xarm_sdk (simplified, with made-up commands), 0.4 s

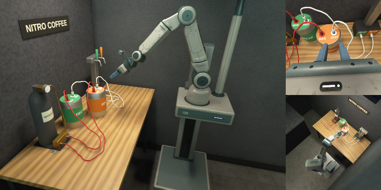R 125 -564 295, 3 -77 -64, -100 -3 0, 30. Base. Camera 1192 -129 738, -87 -19 -45, -23 97 4
arm.set_servo_cartesian([125.3, -563.9, 295.1, -179.9, -50.1, -88.2])
arm.set_gripper_position(233)
base.move(0.0, 0.0, 0.0)

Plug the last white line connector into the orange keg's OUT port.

arm.set_servo_cartesian([124.5, -558.9, 300.1, -179.9, -50.0, -88.2])
